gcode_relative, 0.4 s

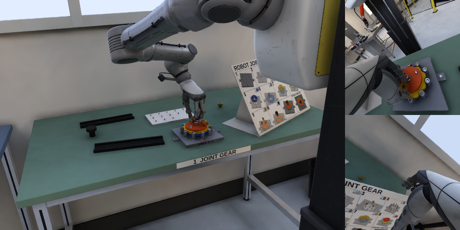R 560 -358 354, 0 0 -100, 100 0 0, 104, tips 9 -10 133, 25 112 135, 7 113 135, -11 113 131. L 534 118 73, 1 -1 -100, 93 37 0, 15, tips 16 -36 133, 26 -66 135, 6 -68 135, -11 -47 60. Base. Camera -458 552 514, 88 -30 -37, -35 -94 -5

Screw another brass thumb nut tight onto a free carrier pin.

T1 G91 G1 X0.0 Y-0.4 Z-0.1
T2 G91 G1 X-0.7 Y-2.4 Z0.3 A0.2 B0.4 C-47.0 S0.6
